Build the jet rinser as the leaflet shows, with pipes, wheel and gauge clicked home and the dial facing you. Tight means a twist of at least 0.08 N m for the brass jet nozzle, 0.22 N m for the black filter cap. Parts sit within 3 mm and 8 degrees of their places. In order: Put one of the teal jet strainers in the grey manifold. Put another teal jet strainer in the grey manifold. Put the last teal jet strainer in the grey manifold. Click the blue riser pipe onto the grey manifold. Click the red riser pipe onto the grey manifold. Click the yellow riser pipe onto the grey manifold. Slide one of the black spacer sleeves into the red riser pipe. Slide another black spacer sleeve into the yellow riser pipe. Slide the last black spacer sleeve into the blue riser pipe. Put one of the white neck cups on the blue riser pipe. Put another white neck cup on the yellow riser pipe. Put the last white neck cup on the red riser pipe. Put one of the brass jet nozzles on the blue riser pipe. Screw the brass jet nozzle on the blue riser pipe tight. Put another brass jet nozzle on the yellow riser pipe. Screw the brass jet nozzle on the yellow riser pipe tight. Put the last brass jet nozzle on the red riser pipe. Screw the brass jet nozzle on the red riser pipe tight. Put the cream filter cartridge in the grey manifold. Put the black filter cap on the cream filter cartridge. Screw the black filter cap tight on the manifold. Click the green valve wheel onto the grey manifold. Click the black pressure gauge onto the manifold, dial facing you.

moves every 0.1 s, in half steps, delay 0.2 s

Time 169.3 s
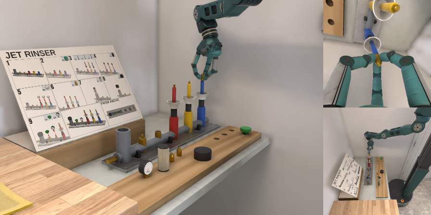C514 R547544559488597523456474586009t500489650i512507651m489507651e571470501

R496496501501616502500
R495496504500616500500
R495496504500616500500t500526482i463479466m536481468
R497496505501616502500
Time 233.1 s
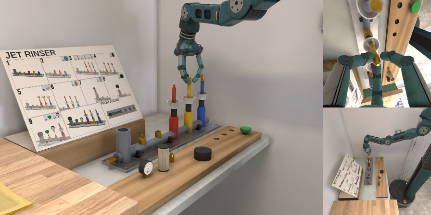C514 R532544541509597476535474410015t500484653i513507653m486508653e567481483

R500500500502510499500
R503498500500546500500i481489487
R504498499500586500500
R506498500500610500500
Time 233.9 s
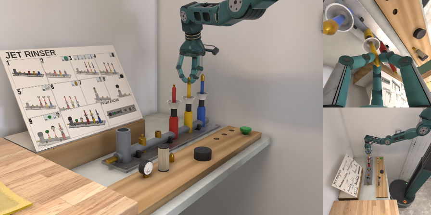C514 R532545540486597478448474418010t500486651i510506651m488507651e566480483

R506498498499622498500t500524485i471483476m530482475
R505496496499622498500t500524485i470482475m531482474
R505496496498622501500i470482474
R503496497498622501500
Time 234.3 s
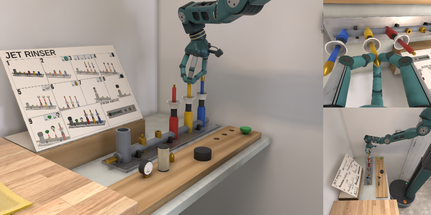C514 R532545540475597496404475485009t500487651i510506651m488507651e565476484

R503496497498620501500
R503496497498622501500
R503496497498622501500
R503496497498622501500
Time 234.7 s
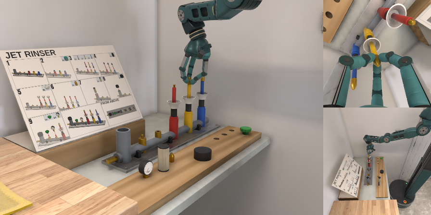C514 R532545540480597517426474562009t500487651i510506651m488507651e565473486

R503496497498622501500
R502496499500622503500
R502496499500622503500
R502496499501624502500
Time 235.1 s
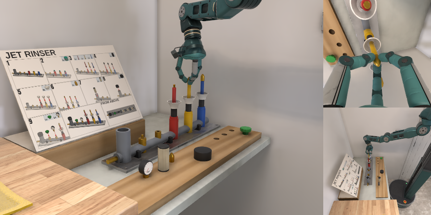C514 R531545540500597526497474596009t500487651i510506651m488507651e565473486

R500496500501624502500
R501496502501624502500
R504496502500616503500t500521487i470483475
R507496499500578503500t500520488i472484476
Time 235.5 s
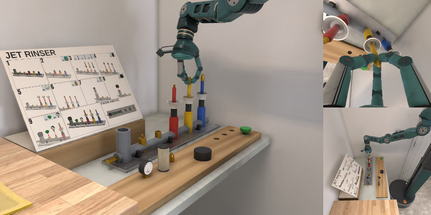C514 R531545540518596520563473573008t500489650i510506650m487508652e566476485

R510496499500534503500t500516491
R513496497t500513492i472485478m533481473
Rt500512493i474486480m533482474
Rt500509495i480490486m526486483
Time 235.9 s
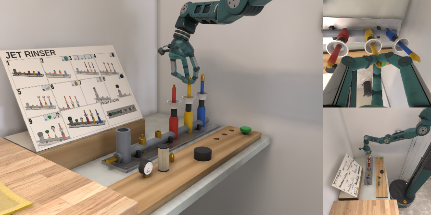C514 R530545541523597510588474540007t500493648i509505650m485509653e567477485

Rt500503498i492496496m510495495
Rt500500499i501500500m499500500
R513496497500500500500t500499500
R510498497t500500499i500500499m498501500
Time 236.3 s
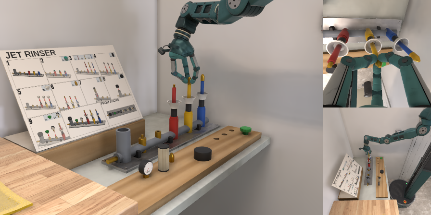C514 R530545541523597511588474539010t500490649i511506651m484509653e567478485

R509500498500498500500t500501499i500500499m497501500
R506502498500490500500t500498499i503502499m496502500
R506502498500452500500t500495500i505503500
R507502496500412500500t500493502i506503501
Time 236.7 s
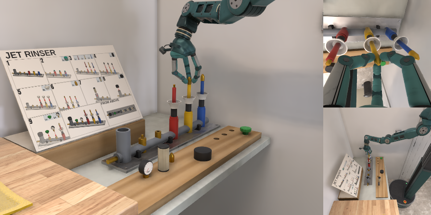C514 R531544540523597511587474541018t500485650i514508651m482510653e567478484

R505500496500386500500t500492502
R503500497500378500500t500496502i502501501
R500500497500378500500
R503500497500378500500m501500499
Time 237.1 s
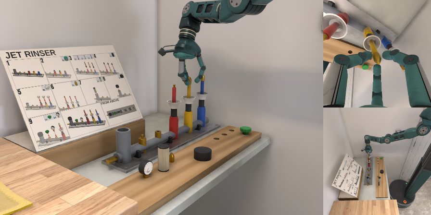C514 R533545540510596524539473588028t500477652i519511652m480511653e567476485

R504498499499378498500
R504498502499378498500
R501498502500378500500
R501500502500376500500
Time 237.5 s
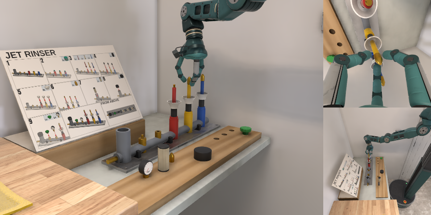C514 R533544540491596525468474591028t500477653i519511652m481511652e566475486

R501500502500376500500
R500500503499378498500
R500502503499378498500
R498500504500376500500
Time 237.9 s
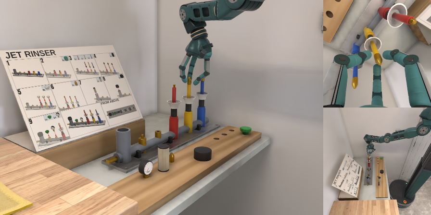C514 R533545540474596507407474525028t500477653i519511652m481511652e565474486

R498500504500376500500
R498500504502378499500
R497500503503378500500
R496500501501384502500
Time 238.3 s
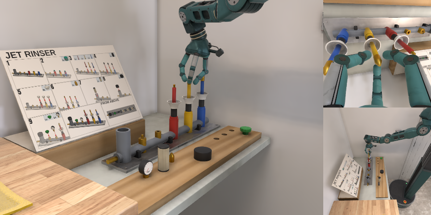C514 R532544541479597485420474446028t500477653i519511652m481511652e565476484

R498500501500426500500
R501500502502470499500
hold
hold
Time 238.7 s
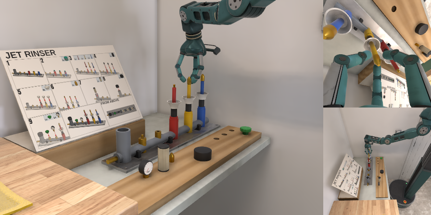C514 R532544541490597476461474412028t500477653i519511652m481511652e566479483

R499482498
R499466498
R500456500498500501500
R500456500
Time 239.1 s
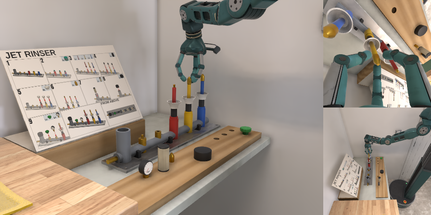C514 R532541541490597477460475412028t500477653i519511652m481511652e566480483

R501470502
hold
hold
hold
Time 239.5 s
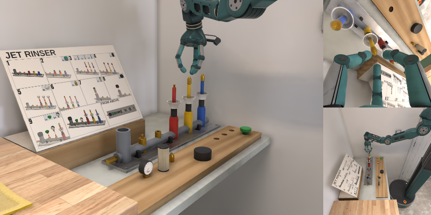C514 R532535541489597476461474412028t500477653i519511652m481511652e566480483

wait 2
B496500500
B492500500
B492500500
hold
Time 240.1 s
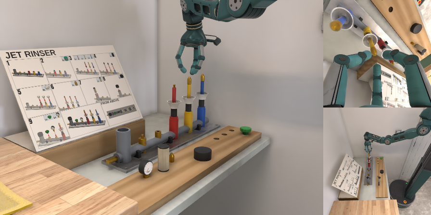C514 R533536540490596476461474412028t500477653i519511652m481511652e567480482

R500498497
hold
hold
hold
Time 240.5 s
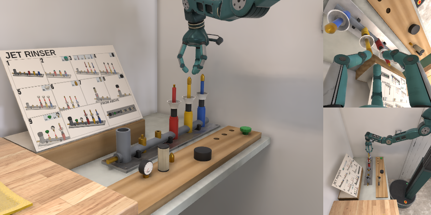C514 R534535538489597476461474412028t500477653i519511652m481511652e568480481

hold
hold
hold
hold
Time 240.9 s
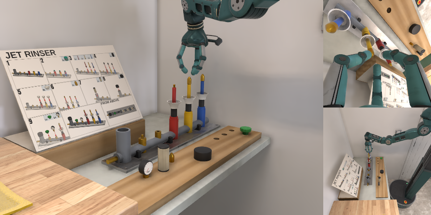C514 R534536539489597476461474412028t500477653i519511652m481511652e568480481

hold
R498500501
R500488500e500490500
R502476499e500476500
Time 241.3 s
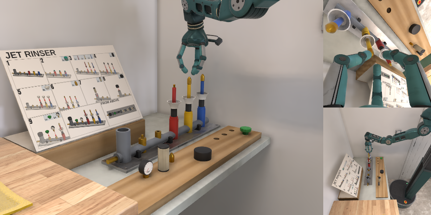C514 R533536539489597476461474412028t500477653i519511652m481511652e568480481

R502470499e500470500
R502480499e500478500
R500492500
hold
